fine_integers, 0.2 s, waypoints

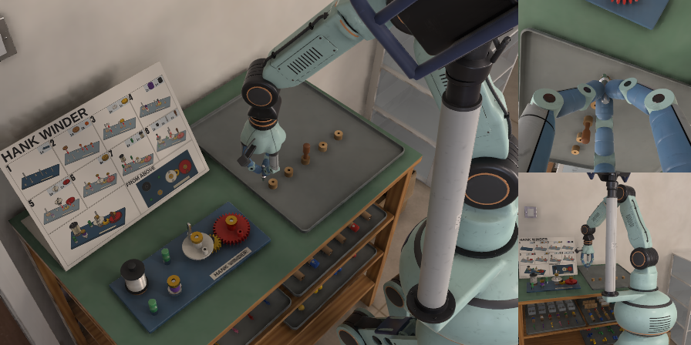R 353 223 131, 0 -1 -100, 99 -13 0, 3, tips 0 -9 146, 8 5 146, -9 5 146. Base. Camera -310 821 1162, 49 -43 -76, -66 -75 0
35315,22277,13100,23545,20653,-136,305,0,-883,14613,836,455,14609,-891,500,14621,0,0,0

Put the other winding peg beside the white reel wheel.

33758,28702,13000,23058,21320,-150,0,0,-96,14213,-258,-84,14019,173,-67,14056,0,-3,0
